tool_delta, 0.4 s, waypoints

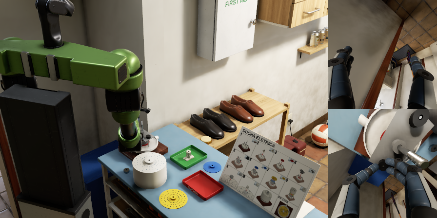R -173 1127 1803, 0 100 -1, -17 -1 -98, 14, tips 0 -16 144, 12 15 146, -12 15 146. L -855 1017 1924, -21 88 43, -37 33 -87, 126, tips 0 75 145, 12 -74 147, -12 -74 147. Base. Camera 2129, -1 49 87, 100 2 0

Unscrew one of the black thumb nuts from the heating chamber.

R501501500500500590508t500495500i500505500m500504500 L500500500500500500500 B500500500
